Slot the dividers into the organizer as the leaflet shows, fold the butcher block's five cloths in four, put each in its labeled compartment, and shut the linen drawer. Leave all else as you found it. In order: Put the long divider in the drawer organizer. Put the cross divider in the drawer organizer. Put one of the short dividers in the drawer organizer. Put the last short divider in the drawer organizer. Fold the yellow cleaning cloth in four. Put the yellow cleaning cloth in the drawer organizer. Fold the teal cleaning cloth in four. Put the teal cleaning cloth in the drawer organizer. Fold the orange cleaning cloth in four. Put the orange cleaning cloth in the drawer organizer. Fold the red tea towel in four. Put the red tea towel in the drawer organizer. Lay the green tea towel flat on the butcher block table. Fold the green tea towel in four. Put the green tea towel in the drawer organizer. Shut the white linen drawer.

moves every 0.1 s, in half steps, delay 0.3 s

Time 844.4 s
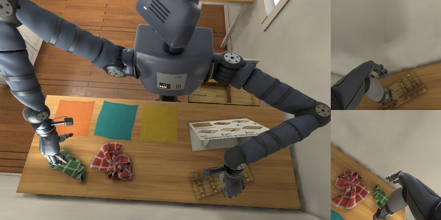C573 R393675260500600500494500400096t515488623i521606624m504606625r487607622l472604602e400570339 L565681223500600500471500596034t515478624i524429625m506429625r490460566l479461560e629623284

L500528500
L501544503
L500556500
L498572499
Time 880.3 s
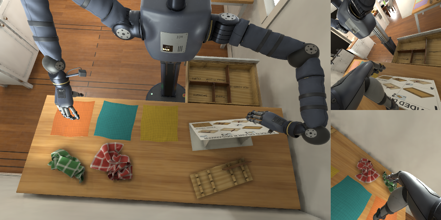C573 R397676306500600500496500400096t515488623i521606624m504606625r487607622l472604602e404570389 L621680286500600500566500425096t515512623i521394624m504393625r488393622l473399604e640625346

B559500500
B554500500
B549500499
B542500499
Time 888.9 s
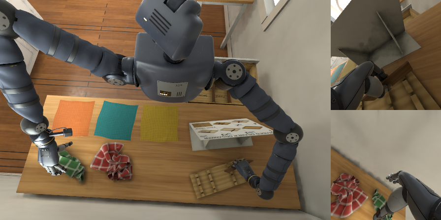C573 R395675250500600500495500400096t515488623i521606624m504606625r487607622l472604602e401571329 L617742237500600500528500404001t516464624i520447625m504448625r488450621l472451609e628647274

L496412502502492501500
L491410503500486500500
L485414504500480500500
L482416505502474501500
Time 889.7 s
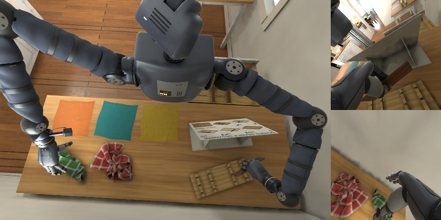C573 R395675250500600500495500400096t515488623i521606624m504606625r487607622l472604602e401570329 L614709238500600500542500409001t516463624i520447625m504448625r488450621l472451609e636633284

L479432505502472501500
L482440505502474501500
L485448504500478500500
L486454503500482500500
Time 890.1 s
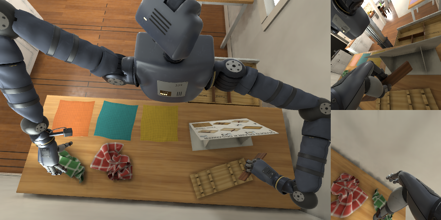C573 R395675250500600500495500400096t515488623i521606624m504606625r487607622l472604602e401571329 L608691239500600499565499424001t516463624i520447625m504448625r488450621l472451609e641628292

L491462503500484500500
L492472502502488501500
L494484501502494501500
L498494499500498500500
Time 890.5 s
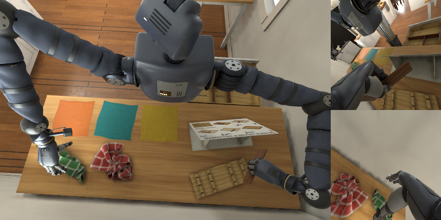C573 R395675250500600500495500400096t515488623i521606624m504606625r487607622l472604602e401571329 L605681240500600500575500434001t516463624i520447625m504448625r488450621l472451609e642626295

hold
hold
hold
B497500500
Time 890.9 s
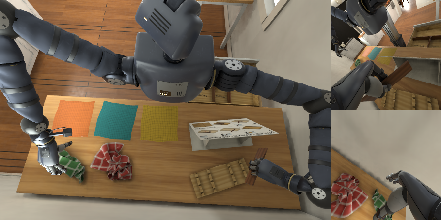C573 R395675250500600500495500400096t515488623i521606624m504606625r487607622l472604602e401571329 L604677241500600500579500438001t516463624i520447625m504448625r488450621l472451609e642626296

B491500500
B483500500
Lt500485494i500510496m500502499r500501499 B476500500
L501496510 B469500500
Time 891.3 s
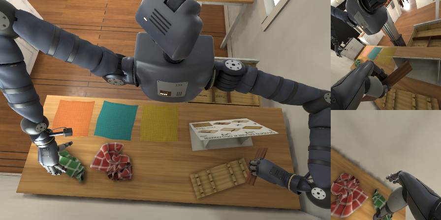C573 R395676250500600500495500400096t515488623i521606624m504606625r487607622l472604602e401571330 L604677241500600500579500438001t516463624i520447625m504448625r488450621l472451609e642626297

B463500500
B457500500
B452500500
B447500501
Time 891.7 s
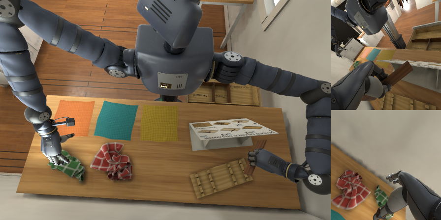C573 R395676262500600500495500400096t515488623i521606624m504606625r487607622l472604602e401571339 L605677252500600500579500438001t516463624i522447625m504448625r487449621l472451609e643626306

B442500501
B437500500
B434500500
B431500500
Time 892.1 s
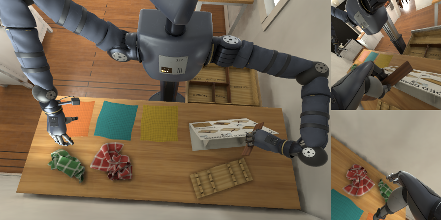C573 R396676283500600500495500400096t515488623i521606624m504606625r487607622l472604602e402571359 L606677273500600500579500438001t516463624i522447625m504448625r487449621l472451609e644626327

B429500500
B427500500
B426500501
B426500501
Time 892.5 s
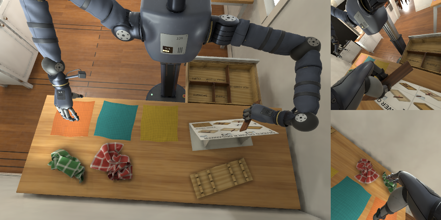C573 R398675316500600500495500400096t515488623i521606624m504606625r487607622l472604602e404571395 L608677306500600500579500438001t516463624i522447625m504448625r487449621l472451609e646626362

Lt499486495l501500500 B427500500
B428500500
B429500500
B431500500
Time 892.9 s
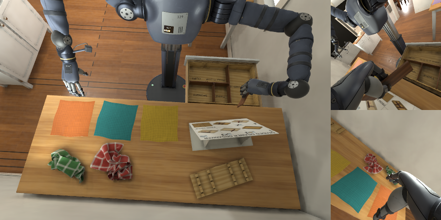C573 R399675343500600500496500400096t515488623i521606624m504606625r487607622l472604602e405571418 L609677334500600500579500438001t516463624i522447625m504448625r487449621l472451609e647626386

B434500500
B438500500
B443500501
B448500501
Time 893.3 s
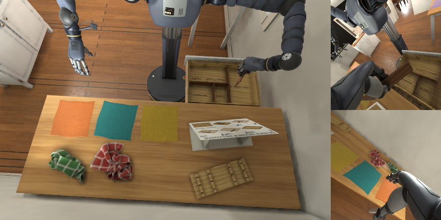C573 R401675377500600500496500400096t515488623i521606624m504606625r487607622l472604602e407571456 L610677368500600500579500438001t515463624i522447625m504448625r487449621l473450609e648626424

B453500500
B458500500
B464500500
B471500500
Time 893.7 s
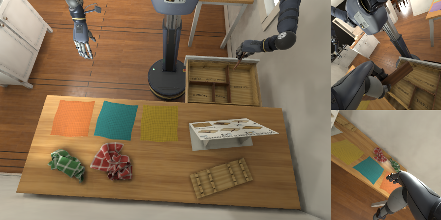C573 R402675397500600500496500400096t515488623i521606624m504606625r487607622l472604602e408571473 L612677389500600500579500439001t515463624i522447625m504448625r487449621l473450609e649626442

B477500500
B484500500
B491500500
hold
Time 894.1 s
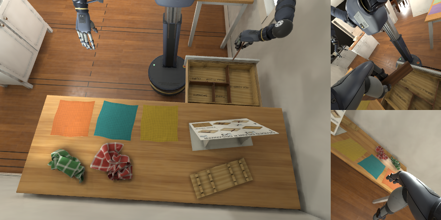C573 R402675412500600500496500400096t515488623i521606624m504606625r487607622l472604602e408571489 L612676403500600500579500439001t515463624i522447625m504448625r487449621l473450609e650626458

hold
hold
hold
hold
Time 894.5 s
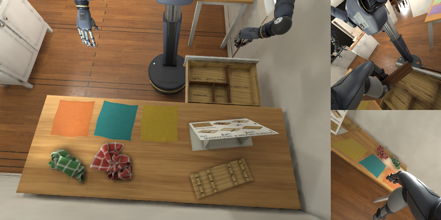C573 R402675415500600500496500400096t515488623i521606624m504606625r487607622l472604602e409571494 L612677406500600500579500439001t515463624i522447625m504448625r487449621l473450609e650626462

hold
hold
hold
L496512502500496500500
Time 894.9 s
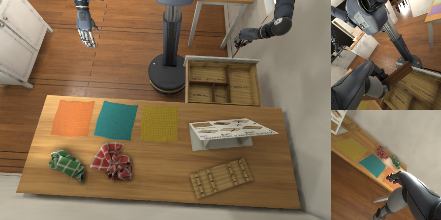C573 R402675415500600500496500400096t515488623i521606624m504606625r487607622l472604602e409571494 L612677406500600500579500439001t515463624i522447625m504448625r487449621l473450609e650626462

L490526508500494500500
L486540514500490500500
L482550517501488498500
L477562520499484497500
